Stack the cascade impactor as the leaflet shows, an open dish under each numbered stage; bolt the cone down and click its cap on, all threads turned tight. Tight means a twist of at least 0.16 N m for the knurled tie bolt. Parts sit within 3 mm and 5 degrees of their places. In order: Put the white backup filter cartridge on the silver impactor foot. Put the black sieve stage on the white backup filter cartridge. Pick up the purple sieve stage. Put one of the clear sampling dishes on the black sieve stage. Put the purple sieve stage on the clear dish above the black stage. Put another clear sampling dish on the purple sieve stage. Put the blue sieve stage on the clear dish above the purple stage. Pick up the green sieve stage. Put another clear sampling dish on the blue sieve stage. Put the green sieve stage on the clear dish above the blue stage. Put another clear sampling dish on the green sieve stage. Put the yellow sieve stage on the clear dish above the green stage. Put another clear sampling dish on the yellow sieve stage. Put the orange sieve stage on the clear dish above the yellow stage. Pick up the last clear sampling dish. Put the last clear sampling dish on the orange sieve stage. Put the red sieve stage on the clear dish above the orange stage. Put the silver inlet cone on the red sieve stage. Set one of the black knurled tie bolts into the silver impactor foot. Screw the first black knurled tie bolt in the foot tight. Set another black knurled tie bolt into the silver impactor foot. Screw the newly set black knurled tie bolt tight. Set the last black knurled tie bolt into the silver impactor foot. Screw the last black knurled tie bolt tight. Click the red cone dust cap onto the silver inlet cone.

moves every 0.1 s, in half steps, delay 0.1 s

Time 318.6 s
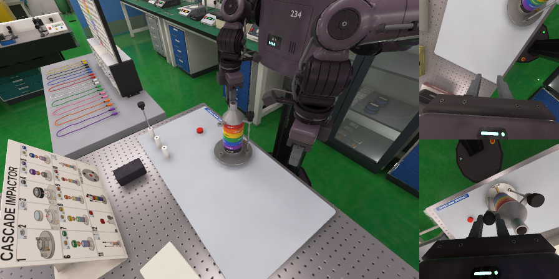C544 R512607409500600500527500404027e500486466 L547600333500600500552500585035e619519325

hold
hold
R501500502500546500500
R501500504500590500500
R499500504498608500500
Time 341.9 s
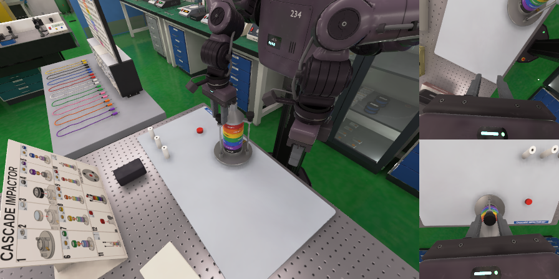C544 R502607385500600500431500572035e495497452 L547600333500600500552500585035e619519325

R499498504500392502500
R501498504500392502500e523490491
R501498504500392500500e512496495
R501498504500392500500e503502497
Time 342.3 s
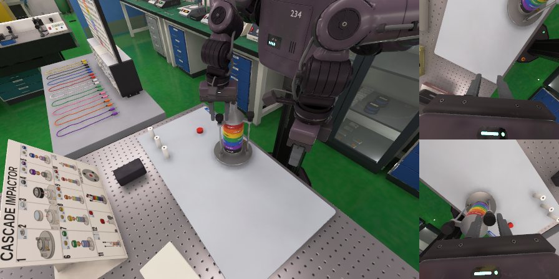C544 R502607385500600500400500499035e502493451 L547600333500600500552500585035e619519325

R499498504500394500500e497504497
R499498504500392500500e495504497
R500498502500392500500e503500495
R501500502500392500500e505502495
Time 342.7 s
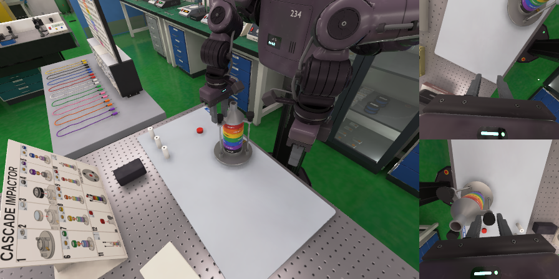C544 R501607385500600500432500426035e502492451 L547600333500600500552500585035e619519325

R501498502500392500500e501502496
R501498504500392500500e505498497
R499498504500392500500
R501500504500400500465
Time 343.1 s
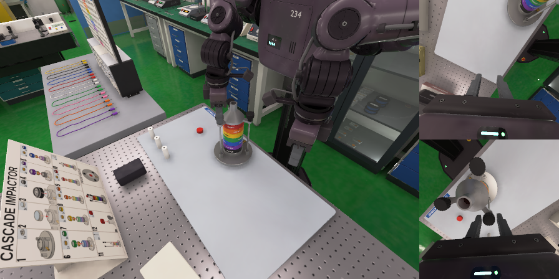C544 R501607385500600500508500400035e503492451 L547600333500600500552500585035e619519325

R501498502498432500500
R501498502498464500500
hold
hold
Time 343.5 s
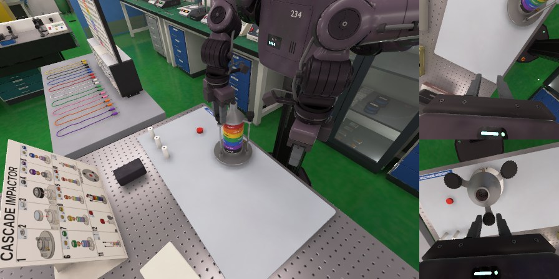C544 R501607385500600500550500413028e507490450 L547600333500600500552500585035e619519325

R500498502500500500500
hold
hold
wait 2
R500498502500546500500
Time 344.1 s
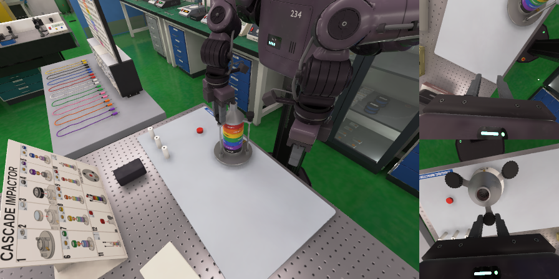C544 R501607385500600500550500414027e508490450 L547600333500600500552500585035e619519325

R500498502500594500500
R500498502500610500500
R500498502500610500500
R500498502500610500500
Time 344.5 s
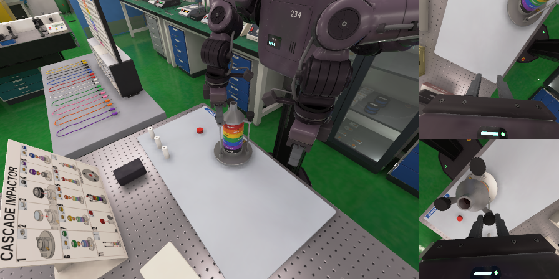C544 R501607385500600500487500401027e502492451 L547600333500600500552500585035e619519325

R499498504500610500500
R499498504500610500500
R499498504500610500500e473524500
R499498504498610500500
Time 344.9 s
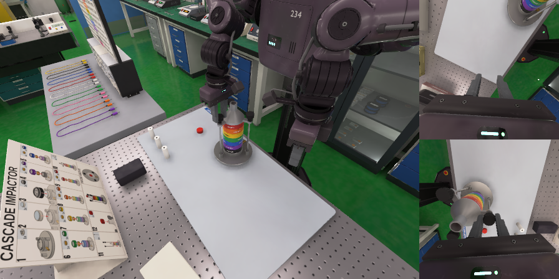C544 R501607385500600500418500443027e494498452 L547600333500600500552500585035e619519325

R501498504498608500500
R501498504500610500500
R501498504500610500500e480526497
R501498504498610500500
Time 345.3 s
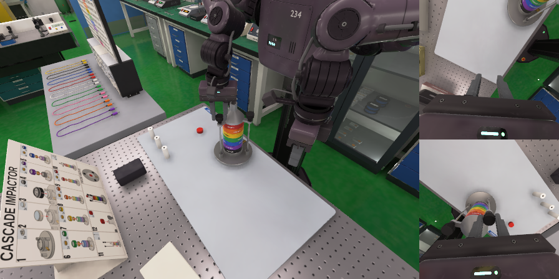C544 R501607385500600500403500523027e488503453 L547600333500600500552500585035e619519325

R501498504500610500500
R501498504500610500500
R501498502498610500500e484526496
R501498502498608500500
